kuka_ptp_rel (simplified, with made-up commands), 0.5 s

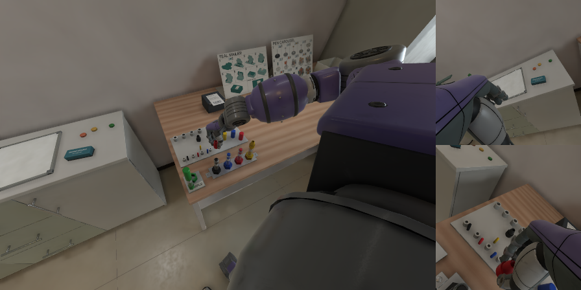R joints 90 83 -102 123 42 -50 64, 391 -331 109, -12 0 -99, 99 -8 -12, 16, tips 16 30 124, 24 61 126, 6 60 126, -10 42 56. L joints 96 60 -38 117 73 -106 44, 447 264 445, 0 0 -100, -100 0 0, 96, tips 15 12 123, 21 -106 124, 4 -106 125, -13 -107 122. Torso joints 496. Base. Head -45 50. Camera 104 -55 577, 45 -45 -77, -71 -71 0

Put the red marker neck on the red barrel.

R: PTP_REL {A1 3.26, A2 16.77, A3 -3.36, A4 1.97, A5 18.28, A6 8.78, A7 -34.58}
R: GRIP(1.2)
L: PTP_REL {A1 0.19, A2 -0.13, A3 -0.01, A4 -0.15, A5 -0.04, A6 -0.10, A7 -0.06}
